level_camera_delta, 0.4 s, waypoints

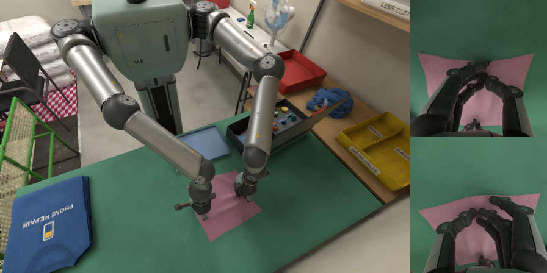R -15 798 212, -1 100 2, -36 -2 93, 1, tips 0 -12 145, 23 28 147, 0 7 146, -23 0 147. L 166 799 283, 0 100 2, 36 2 -93, 0, tips 0 10 141, 23 6 144, 0 -8 145, -23 5 144. Base. Camera 820, 0 81 59, 100 0 0

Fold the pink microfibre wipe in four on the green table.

R500498501498500499499t500506499i500497500m500499500r500502500 L500497500501500500499t500497499i500500500m500503499r500501500 B500500500
